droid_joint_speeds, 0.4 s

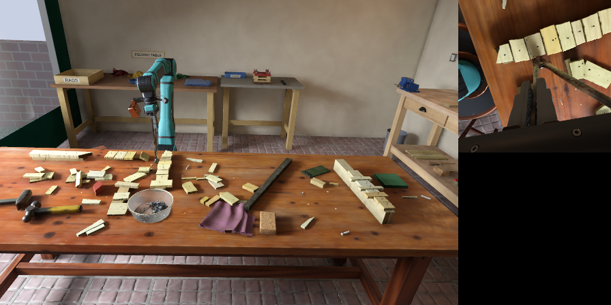R joints 1 -25 119 9 81 88, 421 30 984, 9 15 -98, 100 0 9, 7. Base. Camera 1882 379 1543, -90 3 -44, 2 100 4

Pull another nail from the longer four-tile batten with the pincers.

[0.32, -0.02, -0.23, 0.04, 0.29, -0.30, 1.00, 0.000, 0.000, 0.000]
